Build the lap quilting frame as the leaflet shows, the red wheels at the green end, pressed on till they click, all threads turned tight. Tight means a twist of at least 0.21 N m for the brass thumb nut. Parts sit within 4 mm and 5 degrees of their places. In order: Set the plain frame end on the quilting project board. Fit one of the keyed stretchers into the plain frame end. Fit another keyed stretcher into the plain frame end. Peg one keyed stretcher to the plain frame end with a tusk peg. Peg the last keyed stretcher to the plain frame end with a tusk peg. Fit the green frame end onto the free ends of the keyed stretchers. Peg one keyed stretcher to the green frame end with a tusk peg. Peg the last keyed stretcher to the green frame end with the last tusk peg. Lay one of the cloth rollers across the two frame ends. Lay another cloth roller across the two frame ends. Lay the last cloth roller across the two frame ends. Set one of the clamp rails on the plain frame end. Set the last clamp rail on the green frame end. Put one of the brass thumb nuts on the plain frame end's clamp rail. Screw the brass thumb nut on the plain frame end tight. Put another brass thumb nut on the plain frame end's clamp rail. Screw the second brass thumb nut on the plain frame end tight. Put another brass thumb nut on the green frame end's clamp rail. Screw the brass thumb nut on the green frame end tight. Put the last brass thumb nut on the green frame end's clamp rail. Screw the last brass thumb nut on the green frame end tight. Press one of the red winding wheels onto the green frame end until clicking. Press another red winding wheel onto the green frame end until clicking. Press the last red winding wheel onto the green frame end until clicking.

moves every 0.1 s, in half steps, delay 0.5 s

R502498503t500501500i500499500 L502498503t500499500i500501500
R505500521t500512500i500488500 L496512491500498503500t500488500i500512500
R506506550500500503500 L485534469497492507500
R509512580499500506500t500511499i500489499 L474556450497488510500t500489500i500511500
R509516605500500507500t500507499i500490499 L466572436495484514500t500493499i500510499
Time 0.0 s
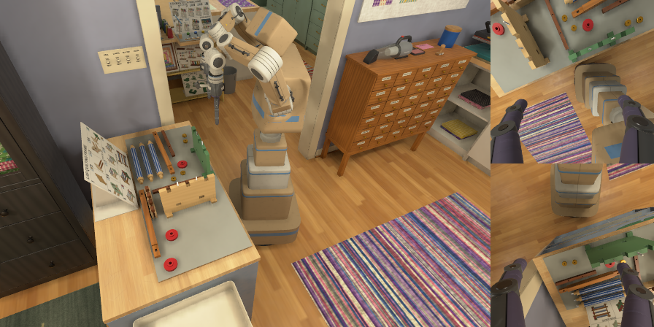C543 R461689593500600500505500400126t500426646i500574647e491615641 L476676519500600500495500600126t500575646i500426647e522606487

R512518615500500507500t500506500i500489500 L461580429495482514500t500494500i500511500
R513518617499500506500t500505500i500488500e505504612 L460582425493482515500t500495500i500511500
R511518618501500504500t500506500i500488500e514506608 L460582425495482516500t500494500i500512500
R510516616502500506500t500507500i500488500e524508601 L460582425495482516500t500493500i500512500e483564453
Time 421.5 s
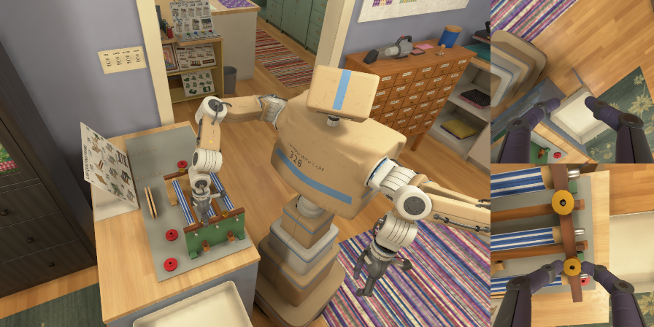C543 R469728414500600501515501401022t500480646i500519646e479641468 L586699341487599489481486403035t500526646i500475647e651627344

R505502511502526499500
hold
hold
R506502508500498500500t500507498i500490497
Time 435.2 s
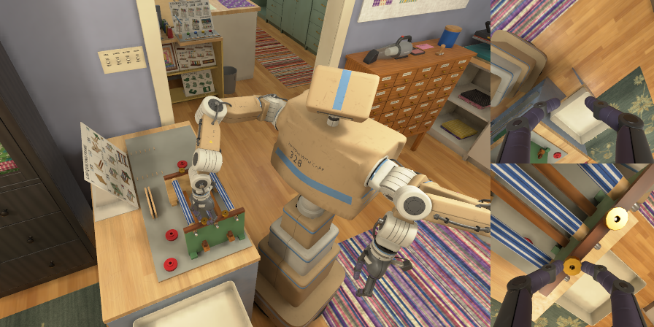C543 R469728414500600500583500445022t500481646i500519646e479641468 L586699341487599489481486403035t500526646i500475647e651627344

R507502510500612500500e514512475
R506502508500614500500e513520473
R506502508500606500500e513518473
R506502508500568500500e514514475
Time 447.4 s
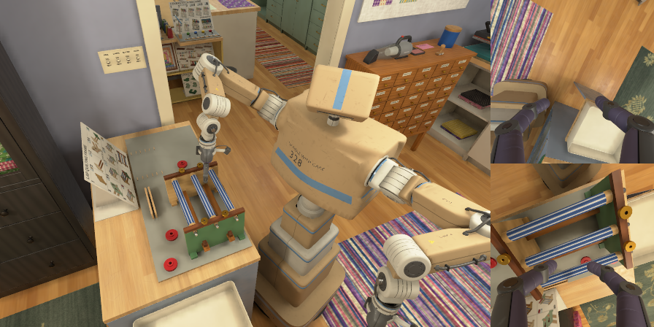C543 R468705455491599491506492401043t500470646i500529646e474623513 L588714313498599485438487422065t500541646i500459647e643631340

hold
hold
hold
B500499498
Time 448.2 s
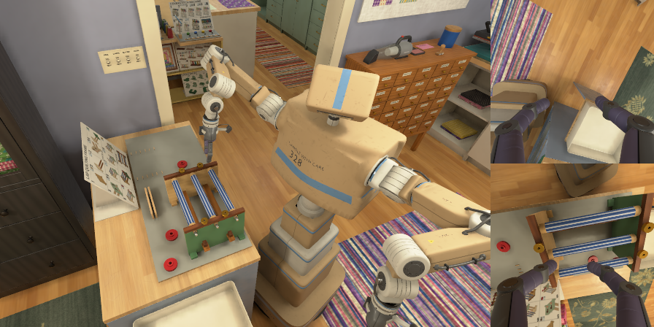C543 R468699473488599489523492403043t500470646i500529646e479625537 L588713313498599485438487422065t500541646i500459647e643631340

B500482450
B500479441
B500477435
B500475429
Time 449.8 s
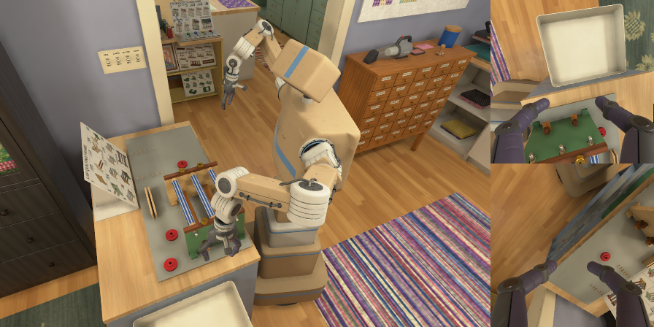C543 R488699577483599499456492410043t500470646i500529646e537625619 L480713377489599490403487479065t500541646i500459647e539631363

B500490472
B500494483
B500497492
hold
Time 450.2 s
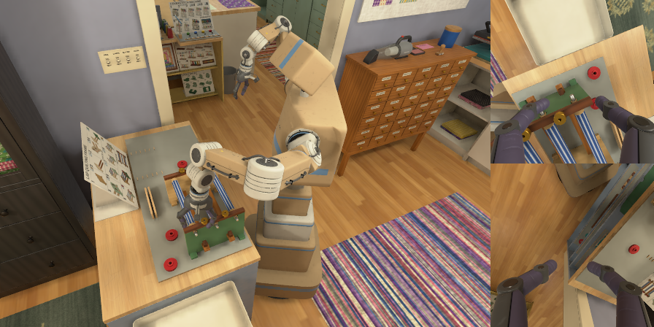C543 R504699599483599502442492419043t500470646i500529646e560625632 L462713404487599491401487496065t500541646i500459647e517631380

hold
hold
hold
hold
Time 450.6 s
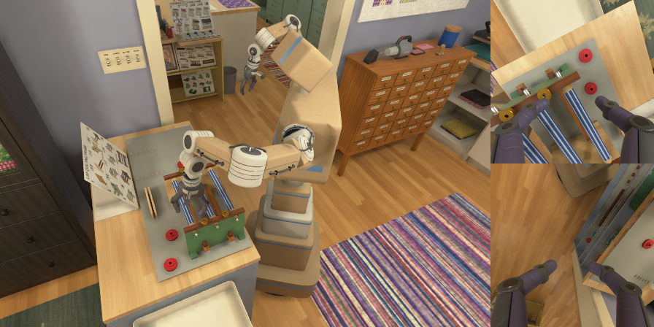C543 R510699606483599503437492423043t500470646i500529646e568625636 L457713413487599492401487502065t500541646i500459647e511631386

R504502499 L487522485496512498500
L465544466492524496500
L441544442485538493500e435530550
L428536431481548491500e427538560
L436552435483544490500e427552563
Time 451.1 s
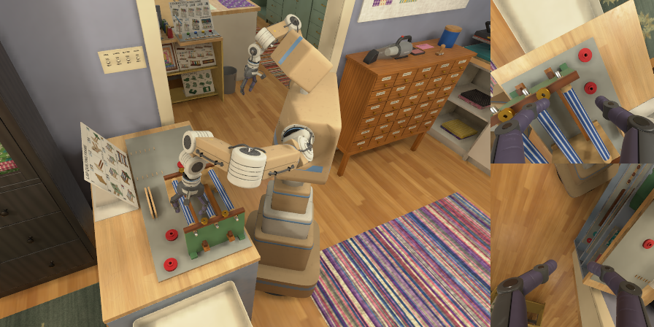C543 R510699605484599503437492423043t500470646i500529646e567625636 L456713413487599492401487502065t500541646i500459647e511631386

L453576452488534494500e433572554
L477600472492522496500e443586544
R506498498 L495616486e454594536
L503620493498504501500e462598533
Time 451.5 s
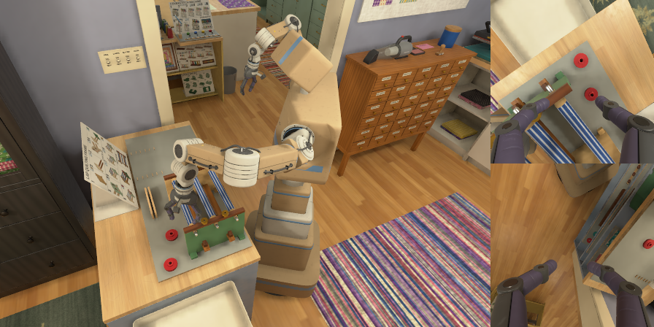C543 R510699605483599503437492423043t500470646i500529646e567625636 L447721404489599488403492522065t500541646i500459647e503636391

L504608495498504501500
L505586496
L504562499498502501500
L507530500
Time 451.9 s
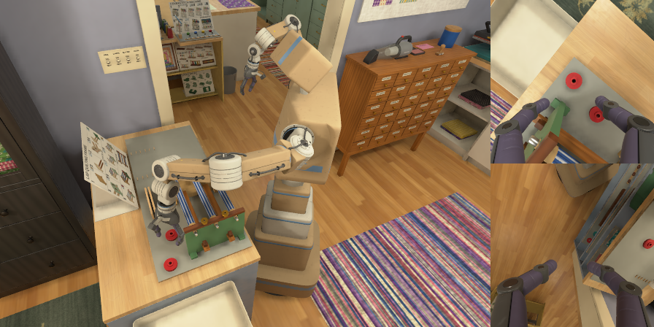C543 R510699605483599503437492423043t500470646i500529646e568625636 L437738395492598482410500543065t500541646i500459647e494651395

hold
hold
hold
hold
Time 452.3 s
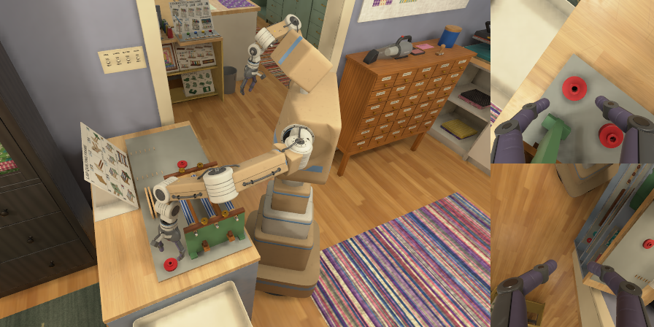C543 R510699605483599503437492423043t500470646i500529646e567625636 L436759394492598482411501545065t500541646i500459647e491663398

hold
L508500501
L507500503
hold
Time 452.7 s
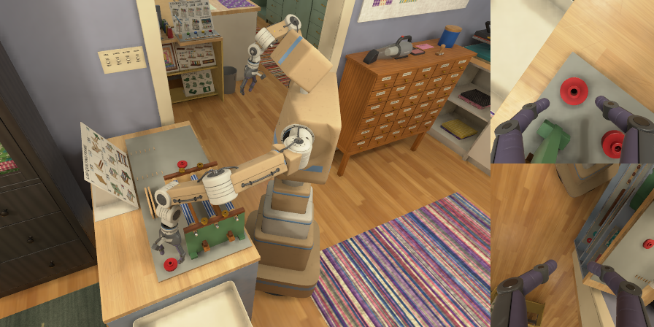C543 R510699605483599503437492423043t500470646i500529646e567625636 L436761394492598482411501545065t500541646i500459647e492664398

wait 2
L508514497
L508528494
L507536493
L507536493
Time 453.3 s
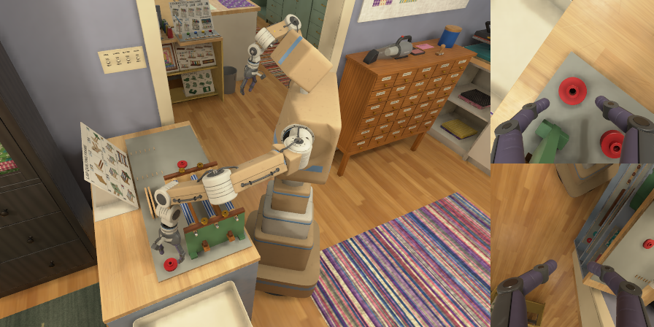C543 R510699605484599503437492423043t500470646i500529646e567625636 L436761395491598482411501545065t500541646i500459647e491664399

L508532494
L509526496
L510516497
hold
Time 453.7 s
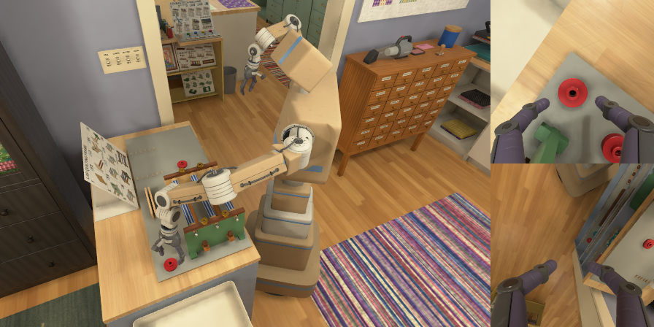C543 R510699605483599503437492423043t500470646i500529646e567625636 L435764394492598482411501545065t500541646i500459647e491666400

hold
hold
Lt500495500i500505500
hold
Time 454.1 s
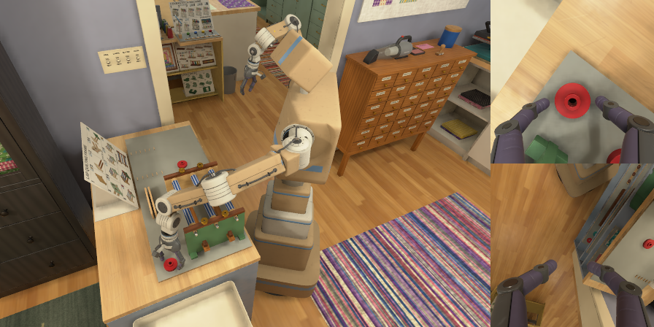C543 R510699605483599503437492423043t500470646i500529646e567625636 L435772393492598482411501545066t500541646i500459646e490672403

hold
Lt500495500i500505500
Lt500495500i500505500
Lt500495500i500501500
Lt500495500
Lt500495500i500499500
Lt500495500
Lt500495500
Lt500494500
hold
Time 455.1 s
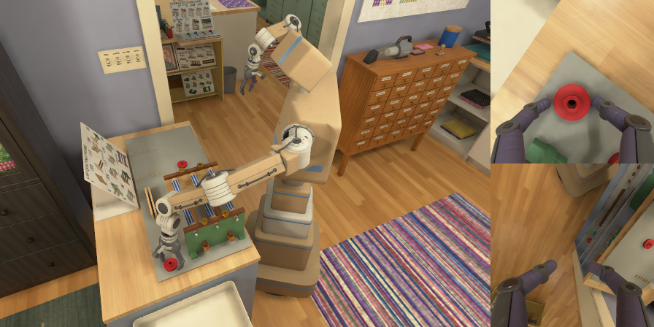C543 R510699606484599503437492423043t500470646i500529646e567625636 L434772393491598482411500545058t500535646i500461646e490672403

Lt500494499
Lt500494499
Lt500494499
Lt500495500
Lt500495500
Lt500495499i500508500
Lt500485495i500524495
Lt500476490i500539488
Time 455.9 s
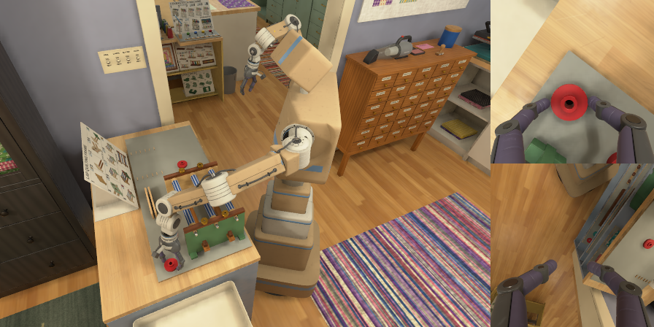C543 R510699606484599503437492423043t500470646i500529646e567625636 L434772393491598482411500545052t500529646i500461646e490672403

L514488499t500474489i500541486
L513466501t500473489i500542486
L510440500
L510420503503500500500
L510404507507498500500
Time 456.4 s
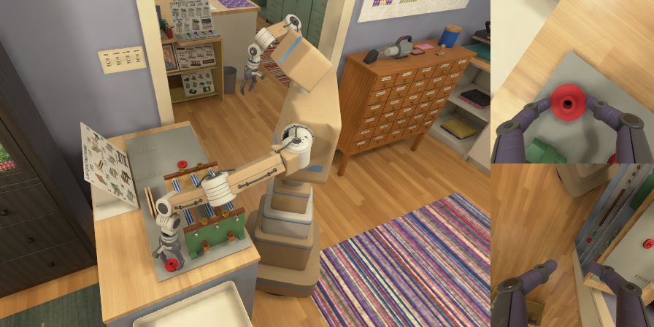C543 R510699605483599503437492423043t500470646i500529646e567625636 L434772393491598482411500545046t500526645i500463646e490672403

L511392512510496500500
L509382516510496500500
L507380517510496500500
L508382519512496499500
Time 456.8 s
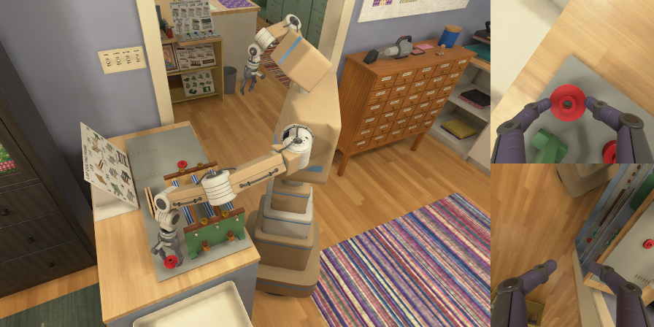C543 R510699605484599503437492423043t500470646i500529646e567625636 L434761393490598482411500546046t500525645i500463646e491664399

L508382519512494499500
L512396533522492499500e487452539
L515422561537488500500e493462527
L521454586547484500500e499490508
